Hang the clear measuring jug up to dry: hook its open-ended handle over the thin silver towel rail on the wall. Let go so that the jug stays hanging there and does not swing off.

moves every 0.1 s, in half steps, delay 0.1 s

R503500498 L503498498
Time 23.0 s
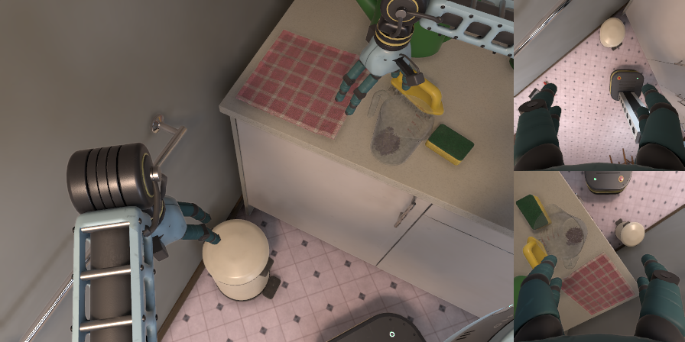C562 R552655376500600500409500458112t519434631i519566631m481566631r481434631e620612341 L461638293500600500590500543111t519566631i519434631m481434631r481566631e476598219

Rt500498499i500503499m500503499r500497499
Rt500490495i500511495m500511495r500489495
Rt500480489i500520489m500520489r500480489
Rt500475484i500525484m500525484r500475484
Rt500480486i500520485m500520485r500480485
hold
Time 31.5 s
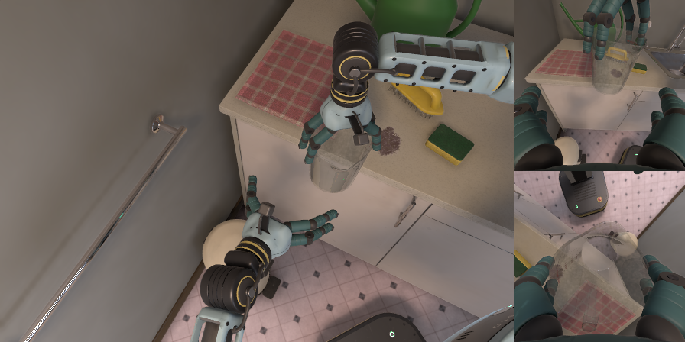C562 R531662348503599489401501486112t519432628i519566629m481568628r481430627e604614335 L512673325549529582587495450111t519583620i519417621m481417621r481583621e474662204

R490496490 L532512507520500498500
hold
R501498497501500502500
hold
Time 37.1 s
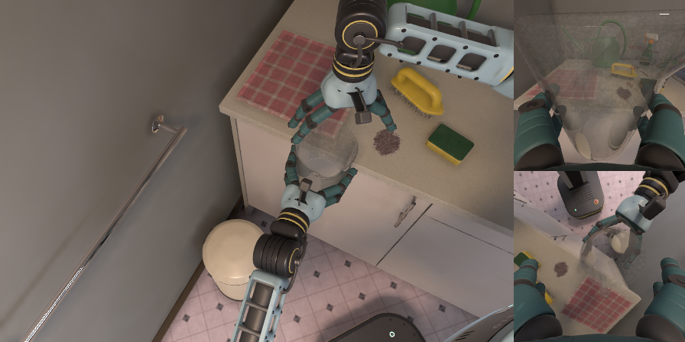C562 R534646351501599488401500489112t518415620i519585620m481584620r481415619e607608334 L522680346540515590591501459110t519564631i519438632m481442633r481560632e484685221

R589490550e570482526 L392508484529442506500
R580490547e561482518 L380510484528438509500
R565492537 L374514482529436511500e639574480
R543494523 L373514483529434514500e647566503
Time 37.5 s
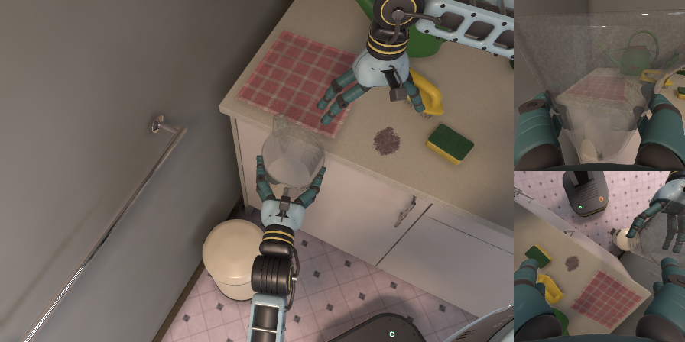C562 R548645359501599488401500488112t518415620i519585620m481584620r481415619e618605338 L504680344510501600599508490110t519564631i519438632m481442633r481560632e500695213

R523498512 L373516483527434515500e647558527
L374516482524434518500e631544547
R504500500 L377516483523436519500
L380514484519438521500
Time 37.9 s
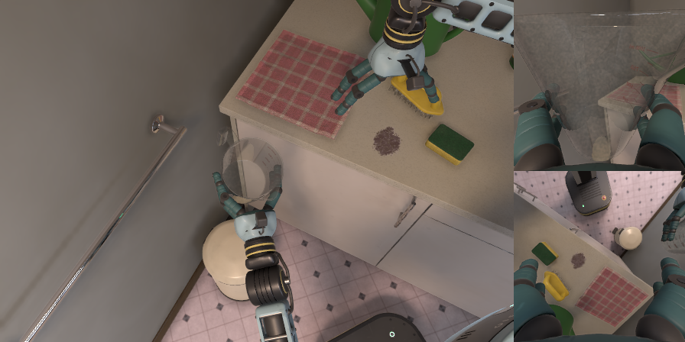C562 R552644362501599488401500489112t518415620i519585620m481584620r481415619e620605338 L481683342475484595595516528110t519564631i519438632m481442633r481560632e521703218

L395512486515444519500
L415508489512454516500t500493502i500518504m500514503r500486503e528508558
L440506493509466511500e511504544
L463502496506478506500e500502528
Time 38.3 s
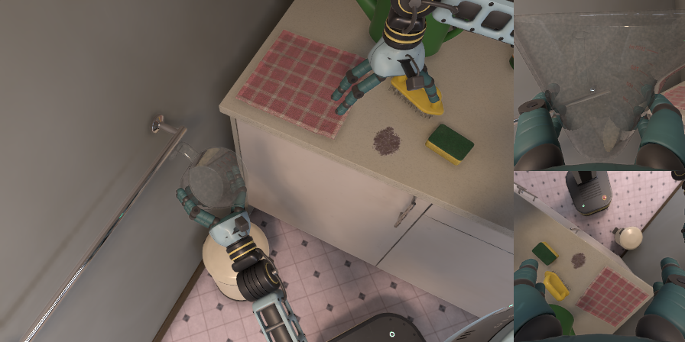C562 R552645362502599488401500489112t518415620i519585620m481584620r481415619e620605339 L462685339449471581579522558110t519565630i519438632m481442633r481560632e526705227

L482500497502488503500e498500517
Le499500510
hold
L502498499
